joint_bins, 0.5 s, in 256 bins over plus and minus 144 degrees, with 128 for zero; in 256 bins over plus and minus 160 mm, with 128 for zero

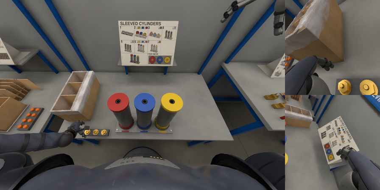R joints 129 67 -96 84 -62 87 159, 501 -360 1368, 0 0 -100, 70 71 0, 96, tips 15 -32 111, 21 124 112, 4 125 112, -12 126 109, -30 121 88. L joints 52 77 -122 111 -13 -51 132, 314 436 783, -1 1 -100, -88 -48 0, 88, tips 15 5 125, 24 -98 126, 7 -99 125, -10 -40 67, -21 -39 60. Torso joints 805. Base. Head 0 55. Camera 122 0 1505, 57 0 -82, 0 -100 0

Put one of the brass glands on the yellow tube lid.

128 128 128 128 128 128 128 255 128 128 128 128 128 128 128 128 128 128 128 128 128 128 128 128 128 128 128 128 128 128 155 128 119 128 127 135 128 128 136 128 128 128 127 128 128 127 128 128 128 128 128 128
